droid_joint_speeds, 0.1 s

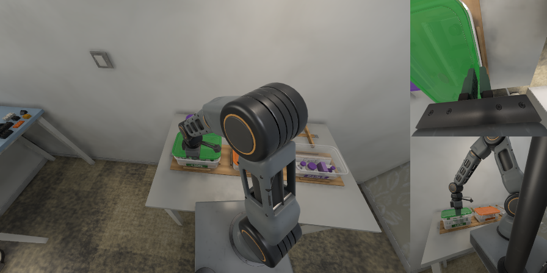R joints -33 19 122 -2 40 -48, 375 197 124, 0 -3 -100, -99 14 0, 9. Torso joints 562. Base. Head -2 52. Camera 15 164 724, 61 -2 -79, -3 -100 0

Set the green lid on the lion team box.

[-0.03, 0.10, 0.06, -0.08, -0.22, 0.10, 0.95, 0.000, 0.000, 0.000, 0.00, 0.00, 0.00]
